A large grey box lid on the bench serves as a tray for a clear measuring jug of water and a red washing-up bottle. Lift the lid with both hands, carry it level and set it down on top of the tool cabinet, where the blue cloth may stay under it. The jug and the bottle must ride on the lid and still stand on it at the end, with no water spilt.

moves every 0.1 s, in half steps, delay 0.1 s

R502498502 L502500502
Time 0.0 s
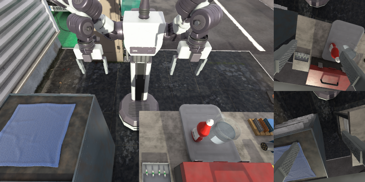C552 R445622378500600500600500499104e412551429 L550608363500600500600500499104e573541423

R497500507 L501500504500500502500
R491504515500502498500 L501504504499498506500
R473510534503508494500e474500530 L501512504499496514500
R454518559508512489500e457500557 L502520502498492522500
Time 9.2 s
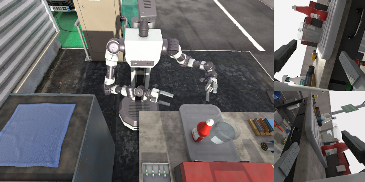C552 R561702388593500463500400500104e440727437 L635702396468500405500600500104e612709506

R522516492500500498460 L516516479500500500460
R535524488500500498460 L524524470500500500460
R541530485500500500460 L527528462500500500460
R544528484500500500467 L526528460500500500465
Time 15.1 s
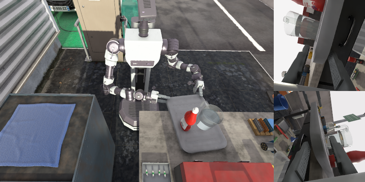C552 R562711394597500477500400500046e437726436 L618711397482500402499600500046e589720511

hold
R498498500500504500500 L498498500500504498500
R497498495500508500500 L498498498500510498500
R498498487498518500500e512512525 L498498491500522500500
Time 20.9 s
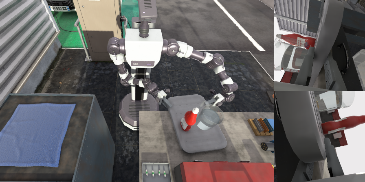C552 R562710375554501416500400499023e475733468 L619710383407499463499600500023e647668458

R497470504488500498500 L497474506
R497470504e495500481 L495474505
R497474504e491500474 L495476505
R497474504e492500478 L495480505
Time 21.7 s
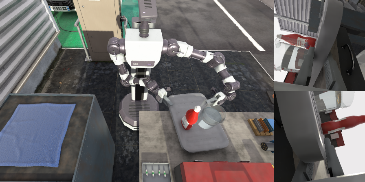C552 R562705375554500416500400500023e475733466 L619705384407499463499600499023e647666459

R497490504484500497500
hold
hold
hold
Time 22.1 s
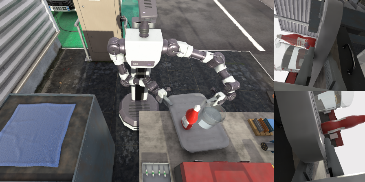C552 R562705375553498415499400502023e475733466 L619705384407499463499600498023e647666459

hold
hold
R497486504
R497484504
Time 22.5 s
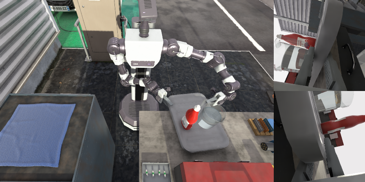C552 R562705375553498415499400502023e475733466 L619705384407499463499600498023e647666459

hold
hold
R497488504
hold
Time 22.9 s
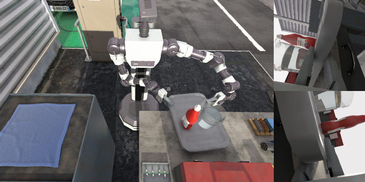C552 R562705375553498415500400502023e475733466 L619705384407498463499600498023e647666459

R497486504 L495492503
R497478504e498490491 L495484503e500488498
R497464504e496476491 L495470503e500474498
R497450504e494462489 L495456505e500460498
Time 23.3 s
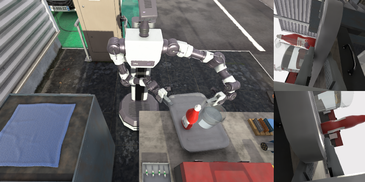C552 R562703375553499415500400501023e476731467 L619703383407498463499600498023e647664459

R497440506e496456487 L495442505e500452500
R495434505e498454487 L495436505e502448502
R497438504484498499500e498456487 L495442505e502450500
R497446504e494458487 L495450505e500456500
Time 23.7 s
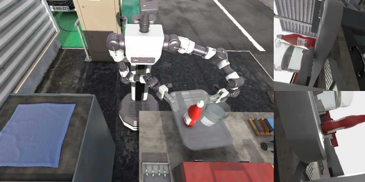C552 R562692375553498415499400502023e476722467 L619692384407498463499600498023e648655459

R497448504e494458487 L495452503e500456498
R497448504e494458487 L495452503e500454498
R497446506e496456487 L495452505e500454500
R497446506e495456485 L495450505e500454500
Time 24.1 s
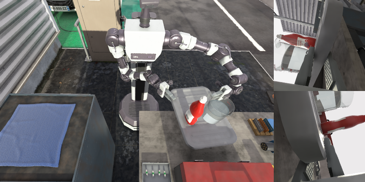C552 R562684375553498415499400502023e476714467 L619684383407498463499600498023e648646459

R497448506e495456485 L495452505e500456498
R497448506e495458485 L495452505493500495500e500456498
R495448503e495458485 L495454505e500458500
R495448503e497458485 L495454505e500458500
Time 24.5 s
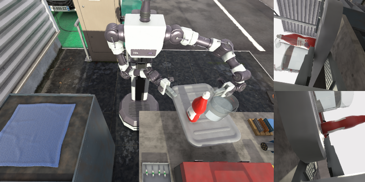C552 R562675375553497415499400503023e476705467 L619676383407498464499600497023e648638459

R495450503e496458487 L495454505493500495500e500458500
R495450505e496458487 L495454505e500458498
R497450506e496458487 L495454505e500458498
R497456506e494458487 L495460505e498460498
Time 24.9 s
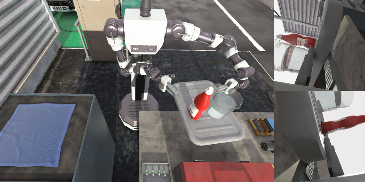C552 R562667375553497415499400503023e476697467 L619668383407498464500600497023e648630459

R497466504e492464486 L495472505e498468498
Re492480486 L495486505493498495500
Re494494487
Re498500487 L495494503493500495500
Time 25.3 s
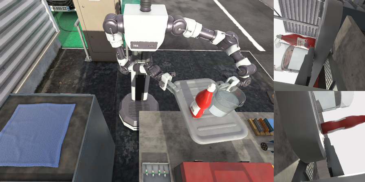C552 R562665375554497416499400503023e475693467 L619665384407498463500600497023e647626459

Re500500488 L495492503
Re500498488
Re498498487
Re498498487
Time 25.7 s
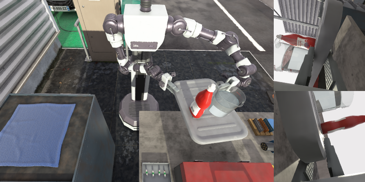C552 R562665375553497416499400503023e475693467 L619665383407498464500600496023e647626459

Re498498487
R495488505e498498487 L493492505491500494500
R493488505e496500487
R487488504e490500486 L485492503
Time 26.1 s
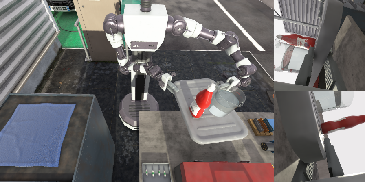C552 R562664375553497415499400504023e475693467 L619665383407498464500600496023e648626459

R479486502e485502485 L477492502
R467484500488498500500e475502483 L465490500
R460484498e466504483 L458488498
R454484497e459502480 L451488499
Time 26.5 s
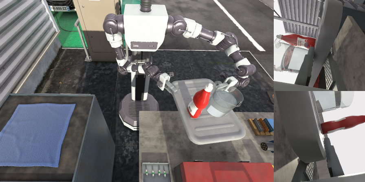C552 R557664374553497415500400504023e470694466 L614664382407498464500600496023e647629460

R450482497e457502478 L447486498493498495500
R450480495e453502477 L447486498
R448480494e455500477 L447486498
R448480494e453496477 L446486496
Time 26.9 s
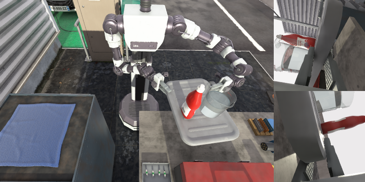C552 R547663372554497416500400503023e462695464 L604663381407499463500600496023e644638464

R446480494488498500500e447496478 L444486496
R444480494e447494478 L442484495
R442480493e443492477 L440484495
R439478490e434490471 L436484494491498494500
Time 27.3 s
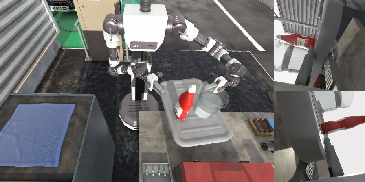C552 R536661370554498416500400503023e451694461 L593661379407499463500600497023e639649467

R435476490e428486470 L432482493
R429478489488498500500 L426482492
R423476486 L420482491493498495500
R415476484488498500500 L412482490
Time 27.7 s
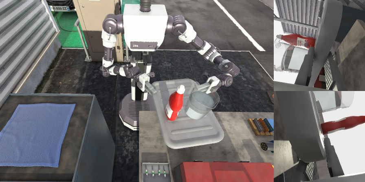C552 R525659368555497417500400503023e439692458 L582659377408499462501600497023e635656467

R408472481 L405480486
R402470479486498499500 L401478485493498497500
R398470479 L397478487
R396470478488498500500 L395476486493498497500
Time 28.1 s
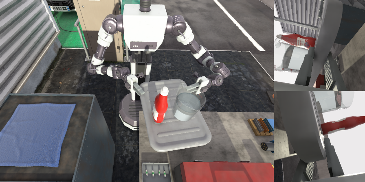C552 R506656363557498418499400502023e417684453 L563656373408500460501600497023e627666465

R397468476e389410485 L395476484
R397466474488498500500e398402493 L393476484493498497500
R395466474e411404506 L393476484
R395466474487498502500e426410517 L391474486493498497500
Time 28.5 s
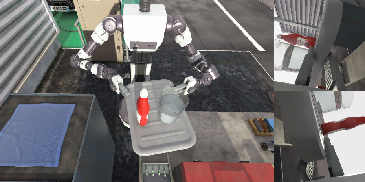C552 R483652358559498419499400501023e388659451 L540652369409500458501600498023e615675455

R395466474e437416521 L391476486
R393464472486500501500e447420521 L389476485493498497500
R391466471486500499500e457428524 L389476485
R391464471e465434522 L389476485493498497500
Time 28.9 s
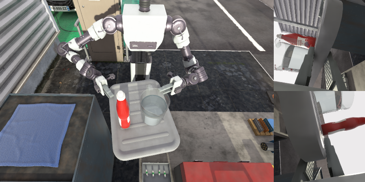C552 R462649353561498421499400501023e376640455 L519648364410501456502600498023e602681444

R391464471486502499500e472440521 L389474485
R391462473486502501500e478448520 L388476487492500499500
R391464473e484460517 L388476487492500499500
R393466476486504501500e487464514 L390478489492500499500
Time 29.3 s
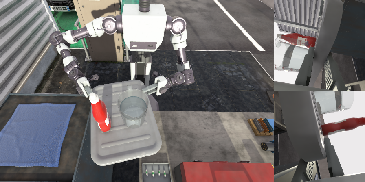C552 R441645348563498422499400501023e370626459 L497644360411501454502600498023e585684433

R392466478486504501500e492476511 L390478491
R397468483486504501500e494484509 L395482496
R405472488e497492506 L402486500
R416472492e497494506 L416488504
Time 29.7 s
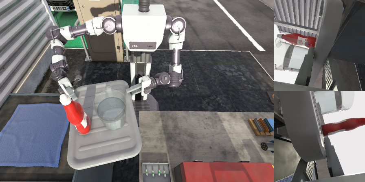C552 R422643345564498423498400501023e369620461 L478642358412501453502600498023e570684428

R430474495e500504502 L428488507
R442478497e499508504 L439492509
R449480501e499508504 L447494510
R451480503486508501500e499508506 L449496511
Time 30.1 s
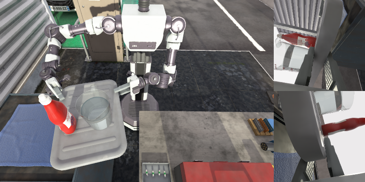C552 R407642344564498423498400501023e369617462 L463641357411501453502600498023e555684427

R448482504e499512508 L449496513
R446484508486508501500e500520512 L444498516493506497500
R443486512e501526516 L442498518
R437488519486510501500e502526523 L439500523492506499500e463492501
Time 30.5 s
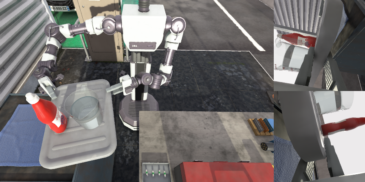C552 R397642346563498422498400501023e368617464 L453641358411500455502600498023e546683428

R434492526486510501500e503528527 L434504526492508499500e474492497
R431494534487512502500e502528533 L433508532492510499500e484490489
R429498540488512500500e503530539 L432510538494510497500e494488478
R430502550488514500500e504530545 L433514544494512497500e499488475
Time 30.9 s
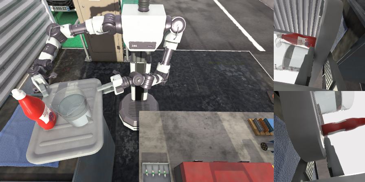C552 R383644352560498420499400502023e369620468 L440643363410500457502600497023e543682428

R430504556488514500500e506534552 L434516547493514497500e496488479
R433506565488516500500e510540563 L435520553492514499500e494488480
R433510573487516502500e515546570 L436524559492516499500e493490484
R438512578487516504500e517548570 L441526562492516499500e495488481
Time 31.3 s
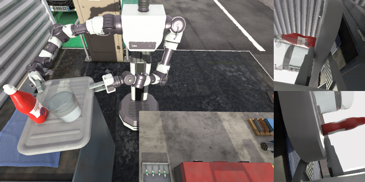C552 R370649364554498416498400501023e370625478 L427648371407500463501600498023e541681426

R445510575487516502500e521544563 L448524559493516497500e490490488
R458506563486514501500e519540550 L460520551493514497500e492490488
R468502551485512503500e517536538 L469516543492512499500e497488483
R482496533e516532525 L482510531492510499500e502488480
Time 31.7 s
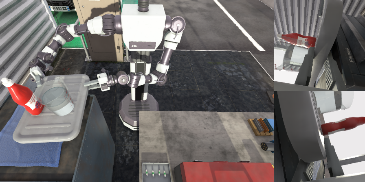C552 R360654376548498412498400501023e373630488 L418653379405501470502600498023e540680425

R490490519487506504500e512528514 L492504519e503488484
Re509522506 L498496512e498492489
Re506518501 L500494510e497494493
Re506518499 Le497494493
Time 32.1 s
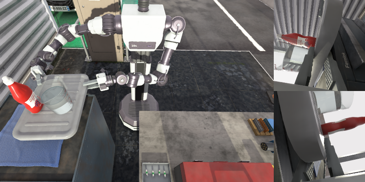C552 R359655378547498412498400501023e373631490 L417654381404501471502600498023e540679424

Re506518499 Le498494491
Re506518499
hold
hold
